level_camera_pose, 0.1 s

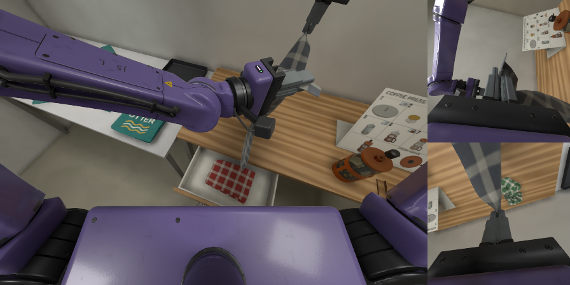R 267 197 471, 10 97 24, -87 -4 49, 3. L 173 190 238, 95 0 31, 0 100 0, 6. Base. Head 0 62. Camera 1521, 0 88 47, 100 0 0
R567549368510597524413496549003 L543548310595500531500600500006 B500500500 E500500

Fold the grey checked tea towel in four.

R567552372509597523412497548004 L546552311595500530500600500000
